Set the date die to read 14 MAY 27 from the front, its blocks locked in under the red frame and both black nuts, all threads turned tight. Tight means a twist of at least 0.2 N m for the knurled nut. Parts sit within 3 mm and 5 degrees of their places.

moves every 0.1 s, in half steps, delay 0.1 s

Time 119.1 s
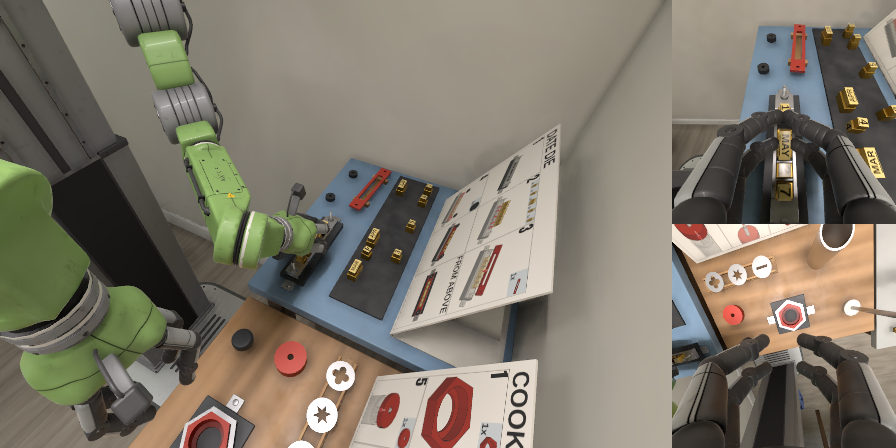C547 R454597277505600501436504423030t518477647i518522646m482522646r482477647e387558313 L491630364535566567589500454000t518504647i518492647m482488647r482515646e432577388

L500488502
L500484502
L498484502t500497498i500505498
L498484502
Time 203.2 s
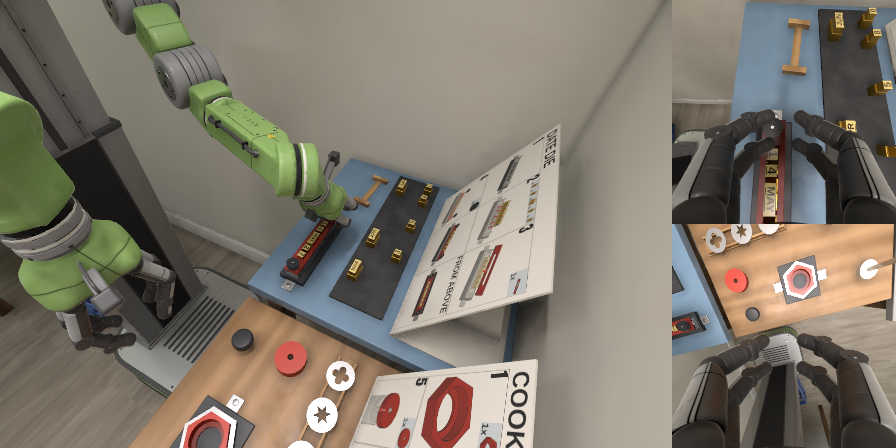C547 R440597296506600501436504424030t518477647i518522646m482522646r482477647e373557333 L503629378524584549590499456020t518518647i518482646m482481645r482518646e433565403

L505502512498500500500t500501500i500499500m500500503r500501500 B500500500
L514502505m500496504
Lm500502501
hold
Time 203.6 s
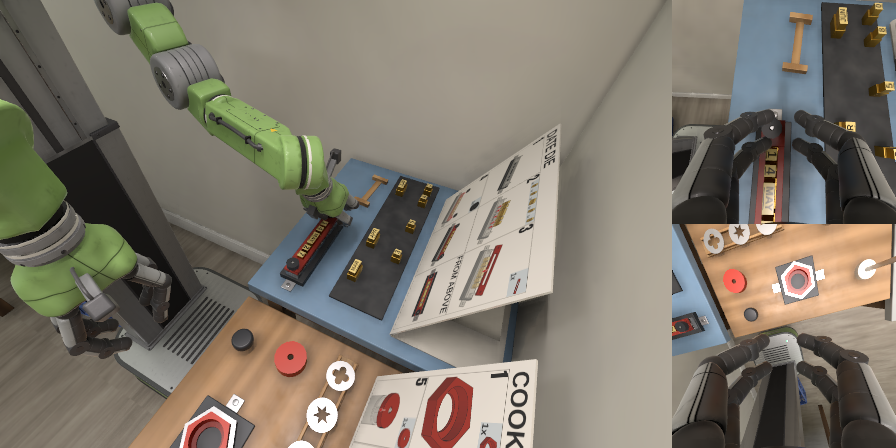C547 R441596297505600500436504424030t518477647i518522646m482522646r482477647e373557333 L503629379522586545590499457021t518519647i518481646m482478646r482519646e433565403

Lm500503502
Lt500501500i500499500r500501500
L503500514t500505500i500495500m500499501r500505500
L503496516m500498500
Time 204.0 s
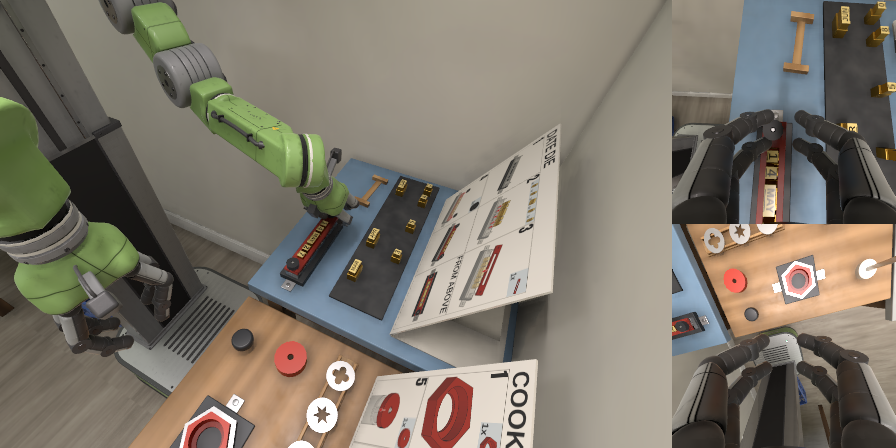C547 R440597295506600501435504424030t518477647i518522646m482522646r482477647e373557333 L503629379523586546590499457023t518520647i518481646m482478648r482519646e433565403

L503488514
L503480512m500497500
L500474522510502497500
L495472540520506495500m500497499
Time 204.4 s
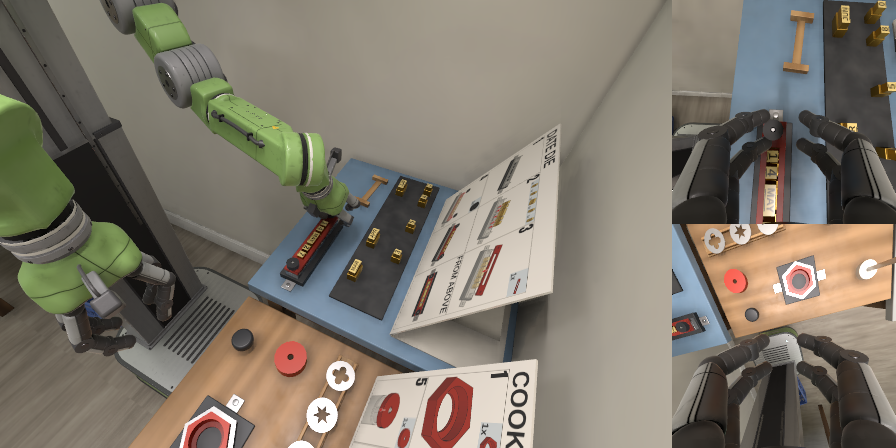C547 R441597296505600501435504424030t518477647i518522646m482522646r482477647e373557333 L503629379523586545590498457031t518524647i518476646m482478648r482524646e432566404

L495472546522506494500m500495499
L501470544m500492500
L495496510498500500500t500499500i500501500m500489501r500499500 B500500500
Lm500487501
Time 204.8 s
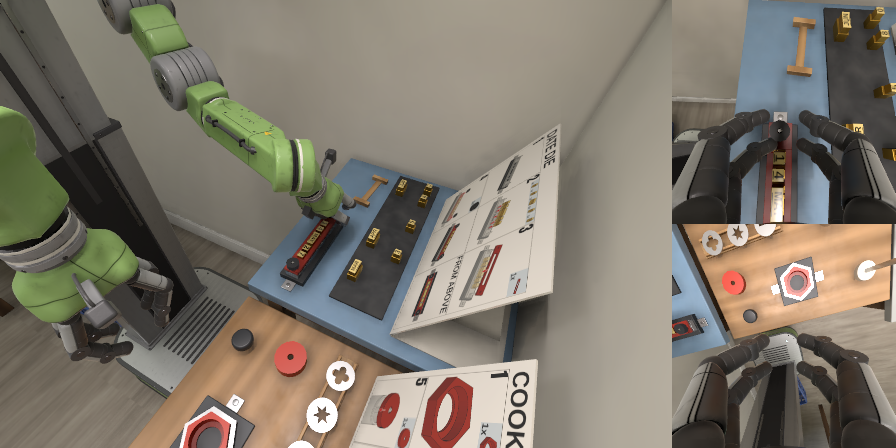C547 R441597294505600501435504424030t518477647i518522646m482522646r482477647e372557333 L501629380525584548590498456031t518524647i518476646m482484645r482524646e430567405

R497496510 Lm500487501
Lm500493501
Lm500502500
L504498494504502500500
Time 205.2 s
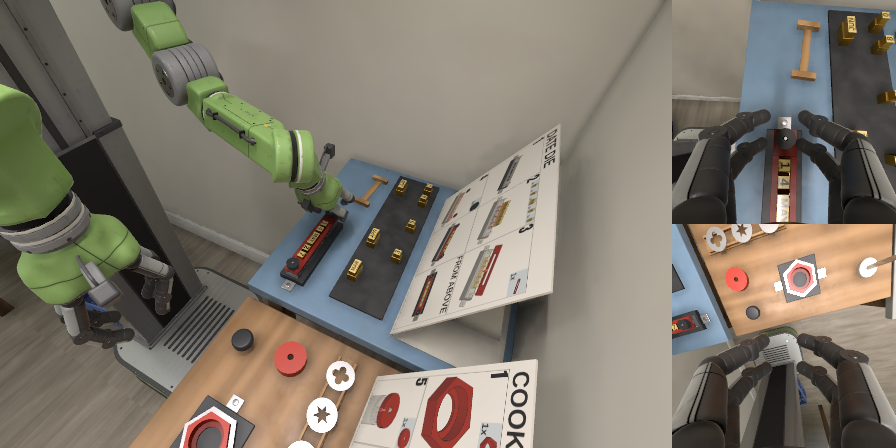C547 R440596297505600500435504424030t518477647i518522646m482522646r482477647e373557333 L500629382525584547590498456030t518523646i518477646m482472647r482523646e431566405

L506490502510502499500m500504500
L507486510512502499500
L503498510
L499510508
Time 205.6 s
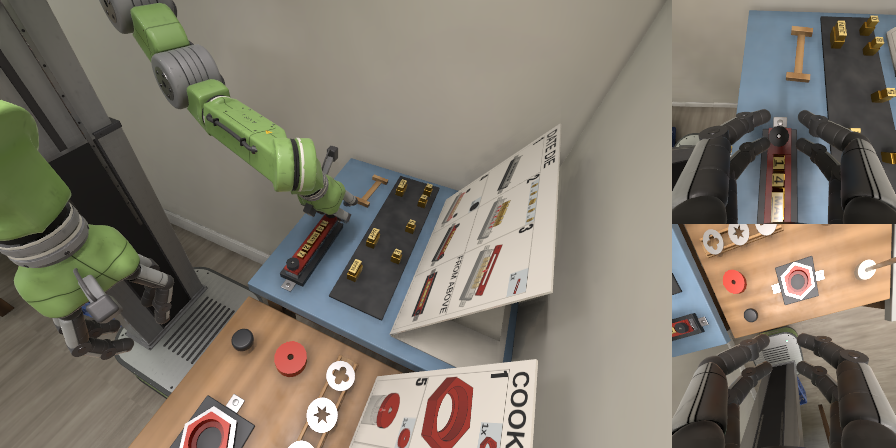C547 R440597295505600501435504424030t518477647i518522646m482522646r482477647e373557333 L502627381526581552589501455030t518523647i518477646m482476647r482523646e432566403

Lm500502500
hold
hold
hold
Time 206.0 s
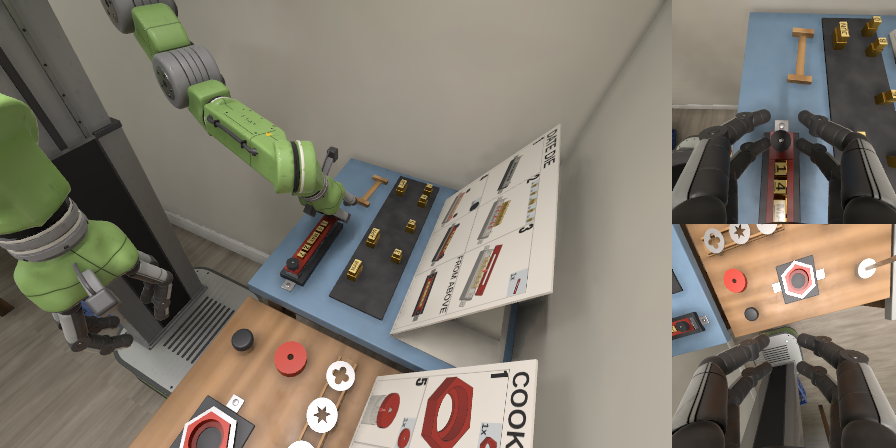C547 R440596296505600501435504424030t518477647i518522646m482522646r482477647e373557333 L502629382526581552589501455030t518523647i518477646m482477647r482523646e432566403

hold
Lt500499500i500501500m500501500r500499500
L498500502t500495500i500505500r500495500
hold
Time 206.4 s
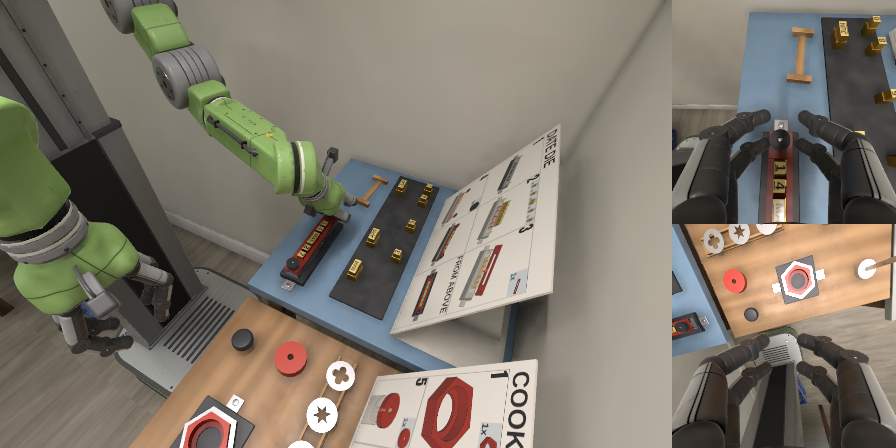C547 R440597296505600501435504424030t518477647i518522646m482522646r482477647e373557333 L502629382526581552589501455028t518522646i518478646m482476647r482522646e432566403

Lt500495500i500505500r500495500
Lt500498500i500502500m500502500r500498500
L498500500t500493497i500511496m500513496r500489496
Lt500485493i500523489m500526489r500477489
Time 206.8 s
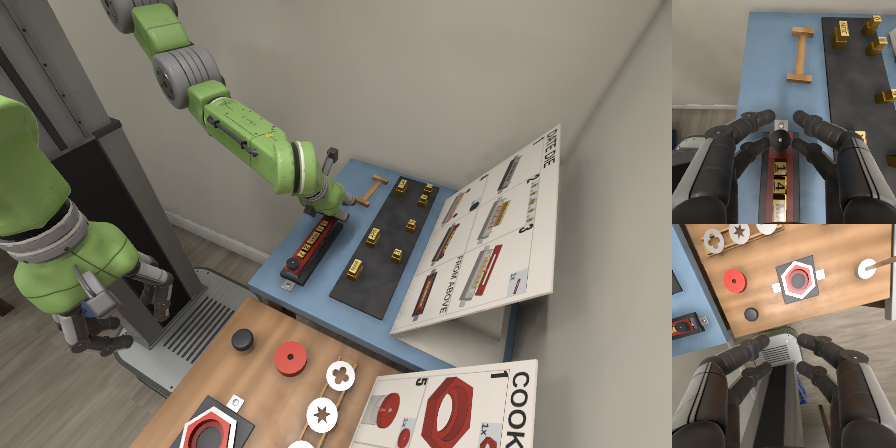C547 R440597296505600501435504424030t518477647i518522646m482522646r482477647e373557333 L502629382526581552589501455018t518516646i518483646m482477647r482517646e432566403

L500498500500500500500t500480490i500529485m500534484r500471485
Lt500488494i500518491m500531486r500474486
L500498500t500494497i500508496m500525490r500480491
Lt500501500i500498501m500515495r500490496
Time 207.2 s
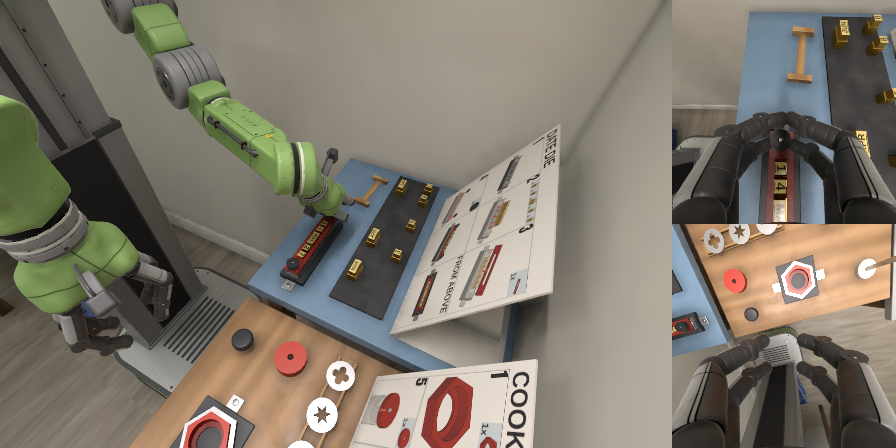C547 R440596296505600501435504424030t518477647i518522646m482522646r482477647e373557333 L502629382526581553589501455000t518508642i518496641m482479646r482513645e432566403

Lt500508503i500488504m500505499r500499500
Lt500509503i500488504m500504499r500501500
Lt500503501i500496501m500510497r500495498
Lt500491496i500512495m500521492r500484493
Lt500482491i500524487m500532485r500473486
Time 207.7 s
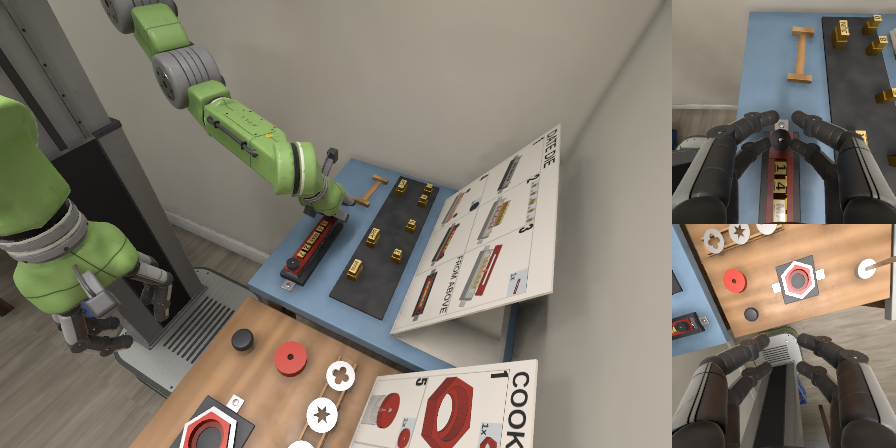C547 R440596296505600501435504424030t518477647i518522646m482522646r482477647e373557333 L502629382526581553589501455010t518514645i518488644m482478646r482514645e432566403

L500500500500502500500t500482491i500524486m500536482r500470483
L500500500500504500500t500489494i500516491m500533483r500473485
L500498502500504500500t500496498i500506497m500524490r500482491
L500498502500504498500t500503501i500497502m500515495r500491497
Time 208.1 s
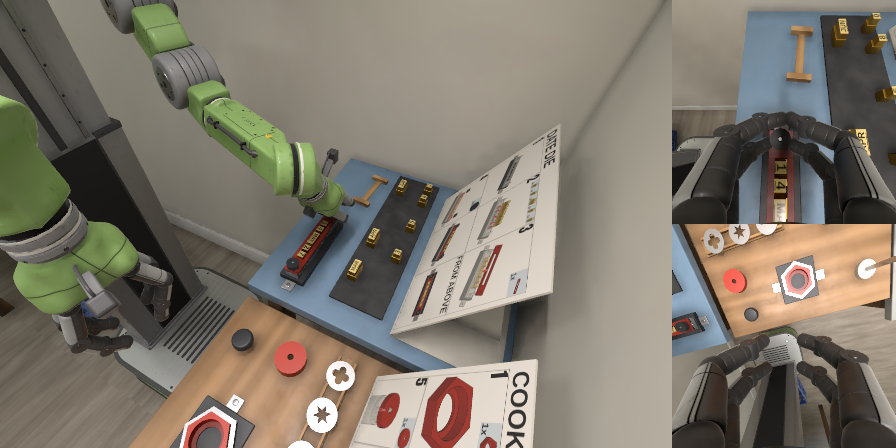C547 R440596296505600501435504424030t518477647i518522646m482522646r482477647e373557333 L502629382526581552588501453000t518507642i518496640m482479646r482512644e431566403

L500498502500506498500t500510503i500487505m500504499r500501500
L500498502500512500500t500510503m500504499r500501501
L500500502500518500500t500502501i500498501m500512497r500494498
L500500500500526500500t500488495i500516492m500525490r500480491
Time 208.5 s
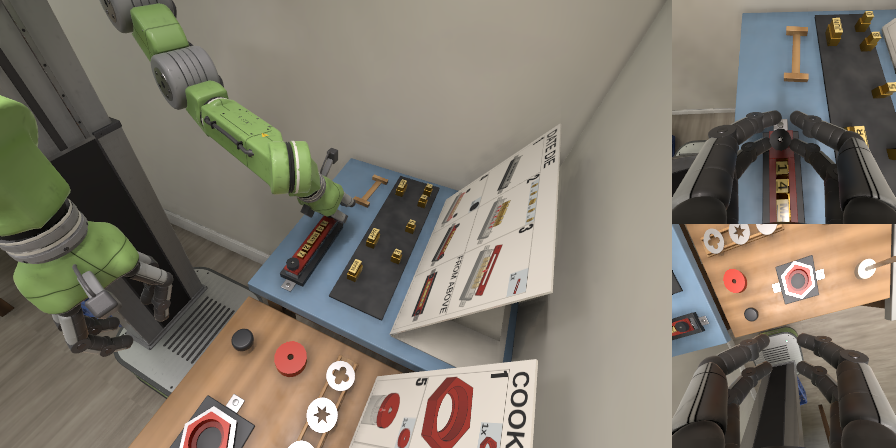C547 R440596296505600501435504424030t518477647i518522646m482522646r482477647e373557333 L502629382530581550585501447015t518517645i518486644m482478646r482515645e429567405

L500500500500534500500t500477488i500530482m500538480r500468481
L502498502500536500500t500481490i500526484m500538479r500468481
L504498502500536500500t500490495i500514492m500533484r500475486
L504498502500528498500t500496498i500505498m500523491r500483492
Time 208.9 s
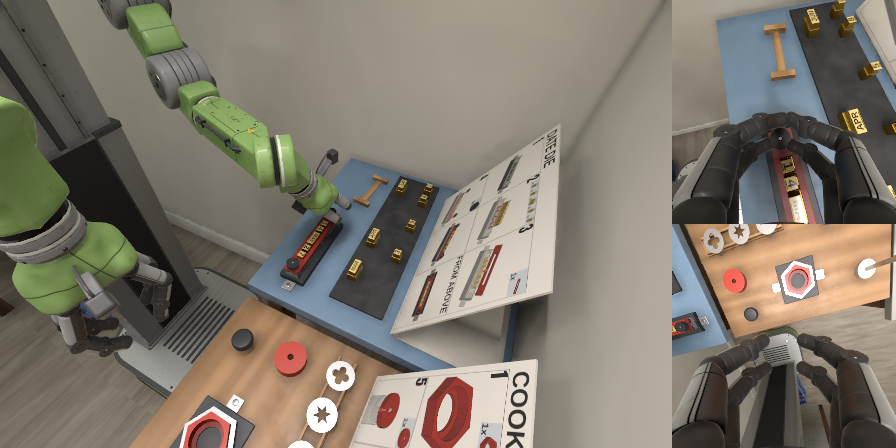C547 R440596296506600501435504424030t518477647i518522646m482522646r482477647e373557333 L502629381540581542570502428000t518507641i518497639m482481645r482511644e423570411

Lt500503501i500496503m500514496r500492497
Lt500510504i500487506m500503500r500502501
Lt500510504i500486505m500502500r500503501
L506498504t500501500i500498500m500510497r500495498
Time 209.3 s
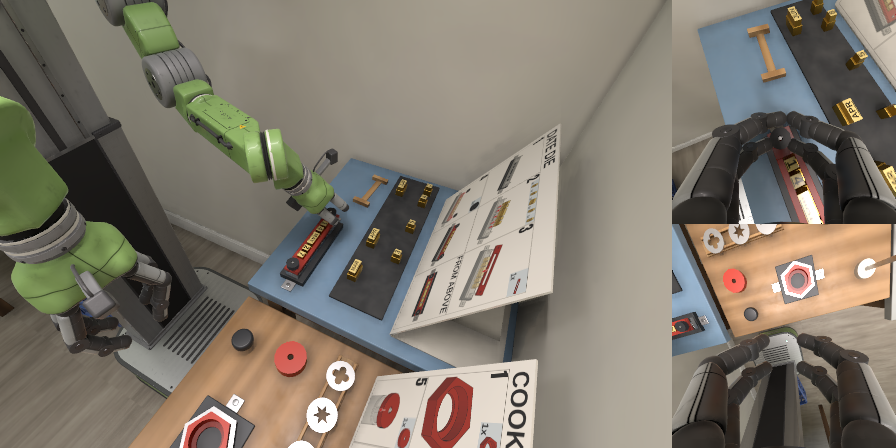C547 R440596296506600501435504424030t518477647i518522646m482522646r482477647e373557333 L502629381544581538563502423009t518514644i518489644m482479646r482513645e422571413

Lt500487494i500517491m500524490r500482491
Lt500477488i500530482m500536481r500470482
Lt500481490i500526484m500538480r500469481
Lt500489494i500515492m500533484r500474485
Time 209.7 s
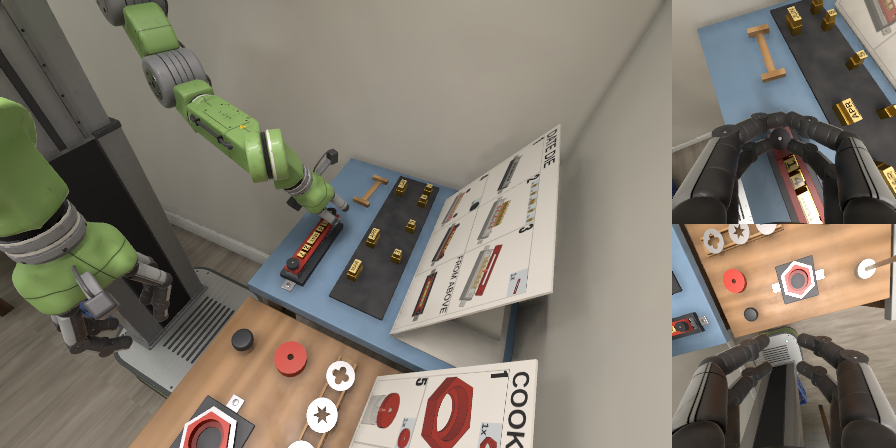C547 R440596296506600501435504424030t518477647i518522646m482522646r482477647e373557333 L502629381544581538563502423000t518507641i518497639m482481645r482511644e421571413

Lt500496498i500506498m500524491r500482491
Lt500503501i500497502m500515496r500491496
Lt500510504i500488505m500505500r500501501
Lt500510503i500486505m500502500r500503501
Lt500502501i500496502m500510498r500496499
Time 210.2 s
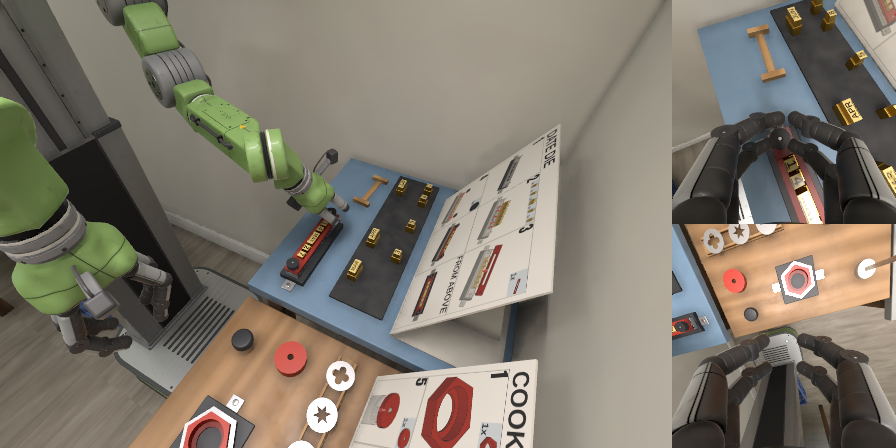C547 R440596296506600501435504424030t518477647i518522646m482522646r482477647e373557333 L502629381544581538563502423012t518516644i518487644m482479646r482513645e421571413

Lt500488494i500516492m500524490r500482491
Lt500477489i500531482m500537481r500469482
Lt500480489i500527483m500538479r500469480
Lt500489494i500515491m500534483r500473484
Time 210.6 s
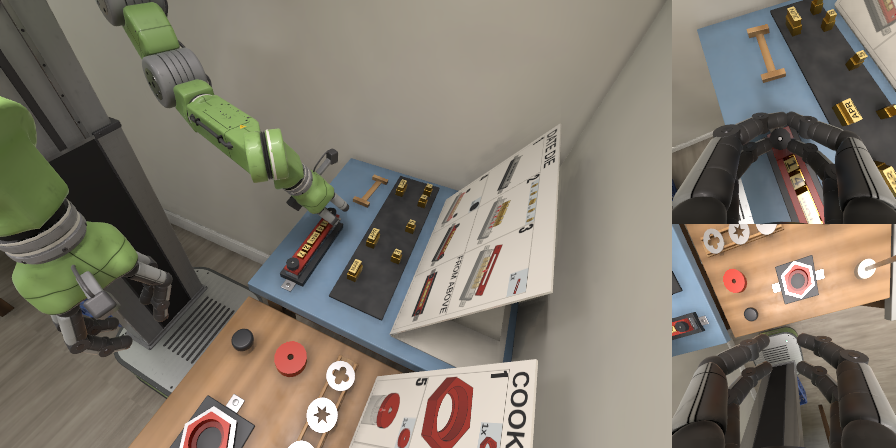C547 R440596296506600501435504424030t518477647i518522646m482522646r482477647e373557333 L502629381544581538563502423000t518507641i518497639m482481645r482511644e421571413

Lt500496498i500506497m500525490r500481491
Lt500503501i500497501m500515495r500491496
Lt500509503i500488505m500505499r500501500
Lt500510504i500486506m500502500r500503501
Lt500502501i500497502m500510497r500495498
Lt500487495i500517492m500526490r500480491
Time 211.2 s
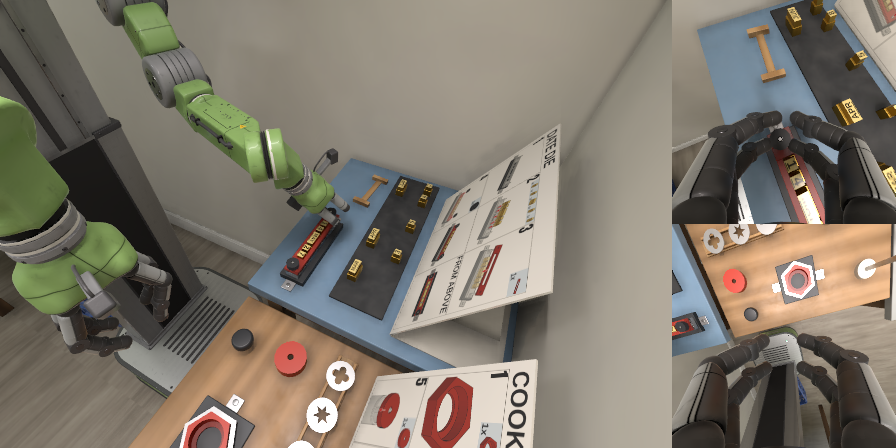C547 R440596296506600501435504424030t518477647i518522646m482522646r482477647e373557333 L502629381544581538563502422015t518516645i518486645m482479645r482513644e421571413

Lt500476488i500532480m500538480r500468481
Li500526484m500538480r500469481
Lt500489494i500515491m500533484r500473485
Lt500496498i500506497m500525490r500482491
Lt500503501i500497502m500515495r500491496
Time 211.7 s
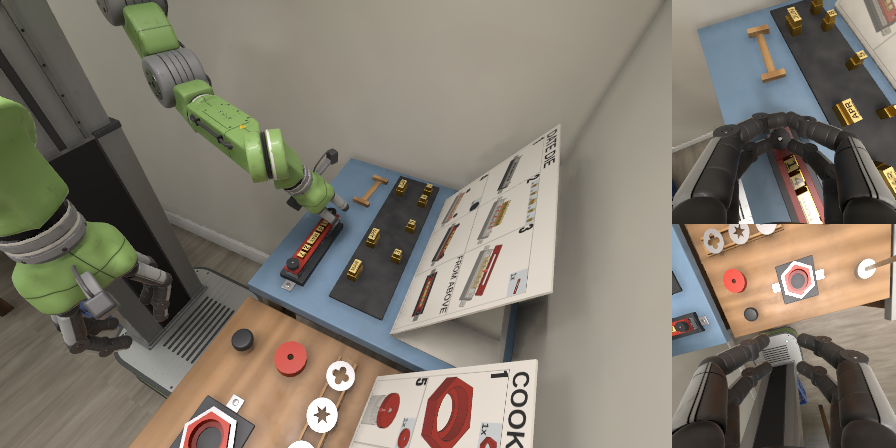C547 R440596296506600501435504424030t518477647i518522646m482522646r482477647e373557333 L502629381544581538563502423000t518507641i518496640m482480645r482511644e421571413

Lt500510503i500488505m500505499r500501500
Lt500511503i500486505m500502500r500503501
Lt500502501i500497501m500511497r500494498
Lt500486495i500518492m500526490r500480491
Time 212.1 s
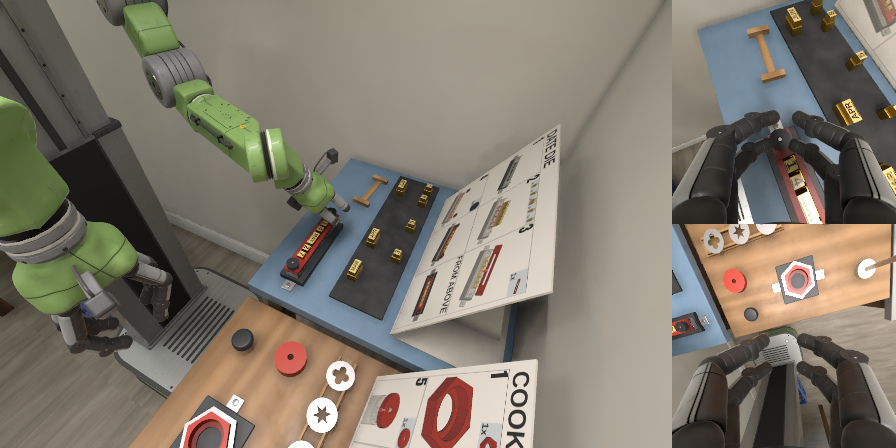C547 R440596296506600501435504424030t518477647i518522646m482522646r482477647e373557333 L502629381544581538563502422015t518517644i518485644m482479645r482513644e422571413

Lt500476488i500532481m500539480r500468481
hold
L504498502500502500500t500495496i500510493m500528487r500480489
Lt500516504i500484505m500503499r500505500
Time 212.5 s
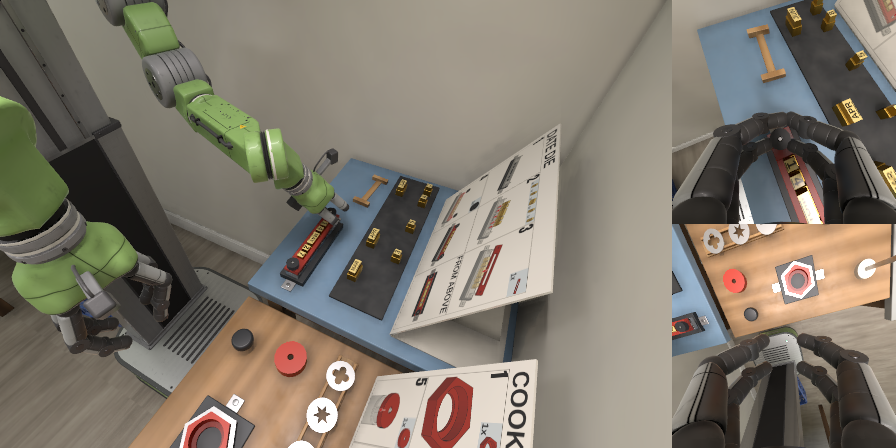C547 R440596296506600501435504424030t518477647i518522646m482522646r482477647e373557333 L502629381544581538563502422000t518508641i518497639m482480645r482511644e421571413

Lt500532506i500463508m500482502r500526503
Lt500533505i500461507m500478501r500530503
L502498502t500520502i500474503m500477501r500525502
L498494502500498500500t500507500i500490500m500490500r500511500
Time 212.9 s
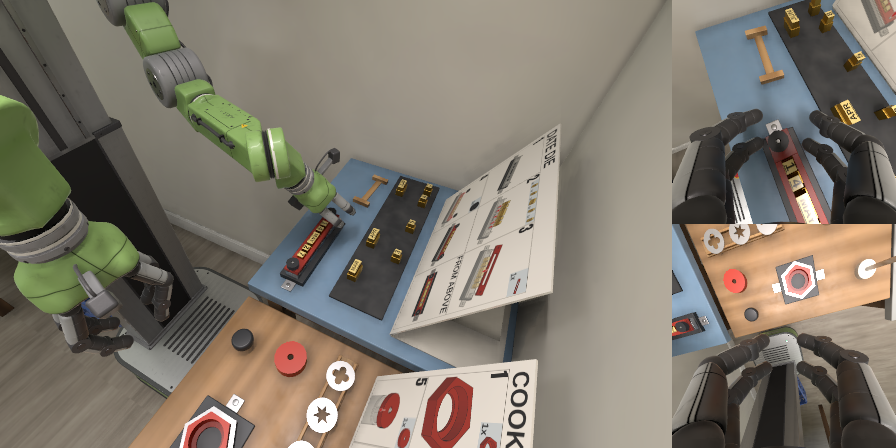C547 R441597296505600501435504424030t518477647i518522646m482522646r482477647e373557333 L503629381544581538563502422064t518541647i518461647m482461647r482538647e422571413

L496470500t500501500m500498500r500503500
L494442496t500499500m500502500
L479418485r500499500
L464404474500500500500i500501500
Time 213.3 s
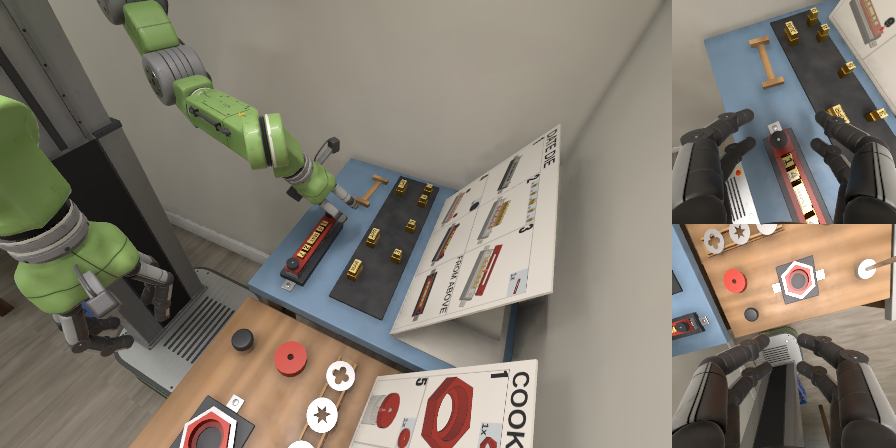C547 R440596296505600501435504424030t518477647i518522646m482522646r482477647e373557333 L501618380544581537563501422067t518542647i518458647m482459647r482541647e421568413

L453402463m500501500
L445410454t500499500
L447426458
L458440467
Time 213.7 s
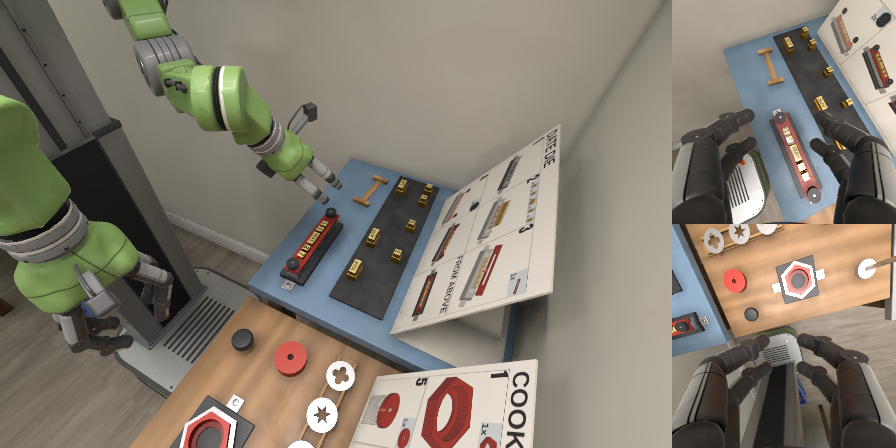C547 R440596296505600501435504424030t518477647i518522646m482522646r482477647e373557333 L491599371545581537563501422066t518541647i518459647m482459647r482540647e420563410

L475464482
hold
L498498500
hold
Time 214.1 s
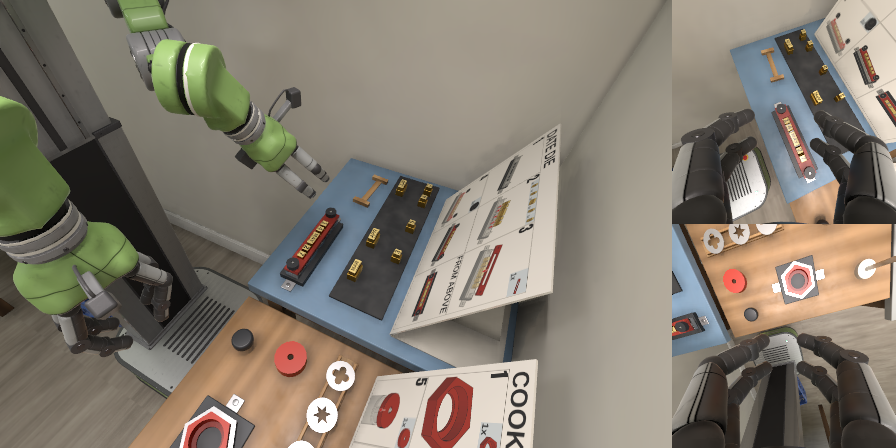C547 R440597296505600501435504424030t518477647i518522646m482522646r482477647e373557333 L487595368544581538563501422066t518541647i518459647m482459647r482540647e420560408

hold
hold
hold
hold
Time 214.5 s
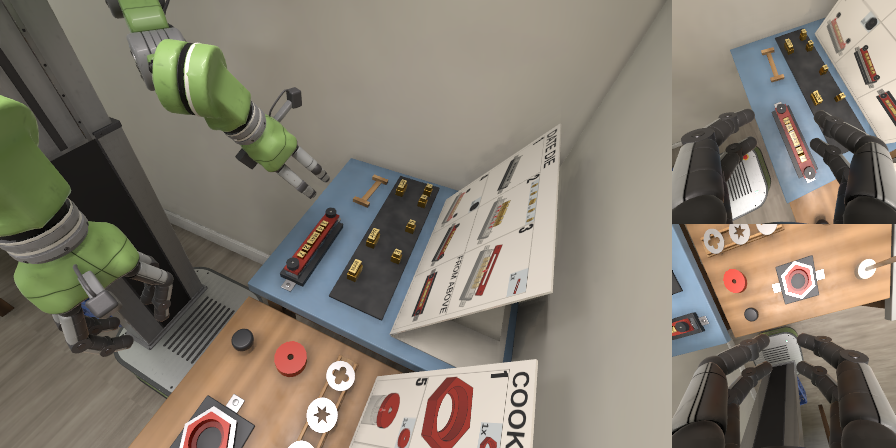C547 R440596296505600501435504424030t518477647i518522646m482522646r482477647e373557333 L487594368544581538563502422066t518541647i518459647m482459647r482540647e420560408

hold
hold
hold
hold
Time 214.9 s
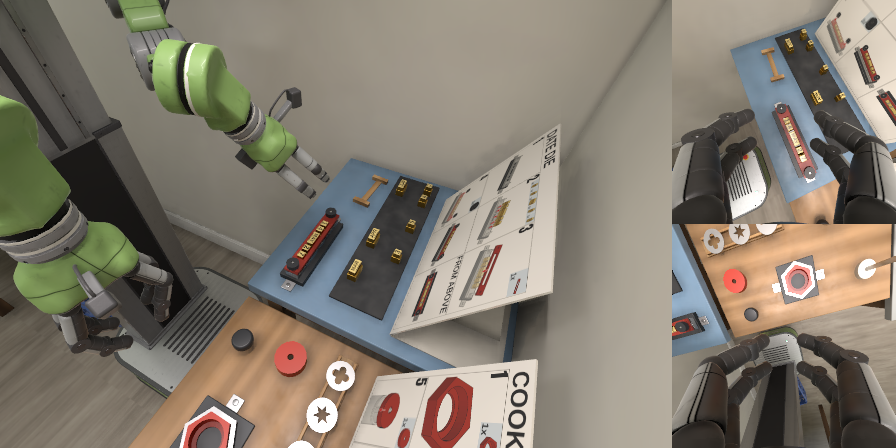C547 R440597296505600501435504424030t518477647i518522646m482522646r482477647e373557333 L487595368544581538563502422066t518541647i518459647m482459647r482540647e420560408

done
